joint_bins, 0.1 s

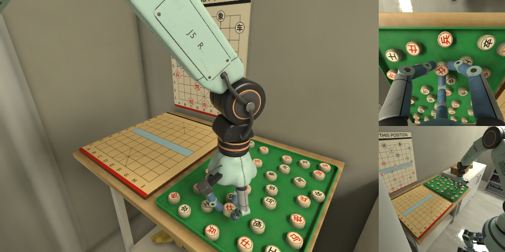R joints 35 29 104 10 38 -93, 375 -284 45, 0 0 -100, 64 77 0, 26, tips 0 -22 147, 17 10 147, -18 10 147. Torso joints 189. Base. Camera 36 -404 413, 76 49 -43, 52 -85 -4

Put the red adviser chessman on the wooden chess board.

126 126 129 130 130 132 19 128 128 128 128 128 128 128 128 128 128 128 128 128
